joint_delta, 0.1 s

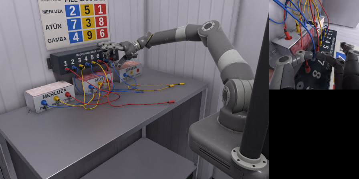R joints 39 62 59 66 4 68 -122, 802 130 164, 23 91 -34, -8 37 93, 4, tips 0 -16 159, 30 95 176, 0 11 161, -30 95 176. Torso joints 680. Base. Camera -266 682 475, 76 -52 -39, -58 -82 -2

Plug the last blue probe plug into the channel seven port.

R497503499491497506499496t500515491i500500500m500478485r500499500 B500500500
